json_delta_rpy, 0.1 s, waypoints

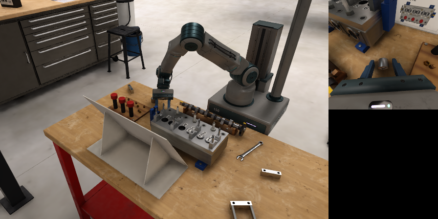R 389 -270 24, 60 47 -65, 61 -79 0, 51. Base. Camera 1190 402 783, -63 -52 -58, -64 77 0

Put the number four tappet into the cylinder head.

{"arm": {"position": {"x": 0.0, "y": 0.4, "z": -6.0}, "rotation": {"roll": -0.1, "pitch": 0.0, "yaw": 0.0}}}
